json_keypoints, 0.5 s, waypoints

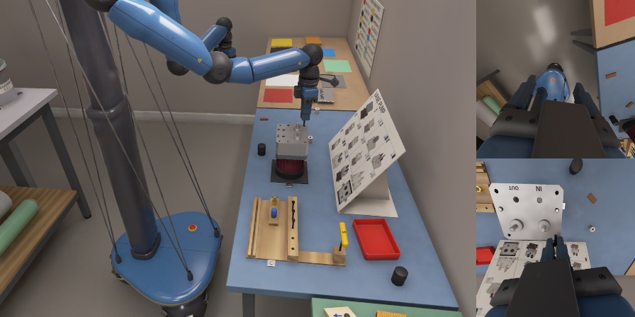R 612 41 1039, 0 0 -100, -22 98 0, 8. L 239 516 1003, 0 0 -100, 88 -47 0, 77. Base. Camera 539 -1079 1650, -13 80 -59, 99 14 -3
{"right": {"points": [611.8, 41.4, 1159.2, 614.7, 27.3, 1039.2, 608.5, 55.0, 1039.1]}, "left": {"points": [239.1, 516.1, 1122.7, 281.7, 493.3, 1002.6, 195.8, 539.0, 1002.9]}, "base": [0.0, 0.0, 0.000]}

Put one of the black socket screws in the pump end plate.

{"right": {"points": [611.6, 41.7, 1131.0, 613.7, 31.7, 1011.0, 609.3, 51.2, 1011.0]}, "left": {"points": [239.1, 516.0, 1122.8, 281.8, 493.2, 1002.7, 195.8, 538.9, 1002.9]}, "base": [0.1, 0.0, 0.000]}
